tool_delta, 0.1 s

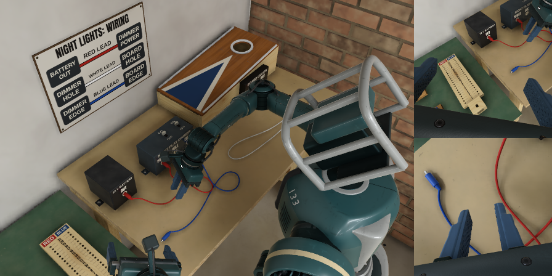R -96 998 759, -37 92 -16, -43 -1 90, 30. L -144 764 424, -32 50 80, 92 36 14, 110. Base. Camera 1088, 0 71 70, 100 0 0

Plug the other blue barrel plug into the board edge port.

R528455514513501474500 L500500500500500500500 B500500500
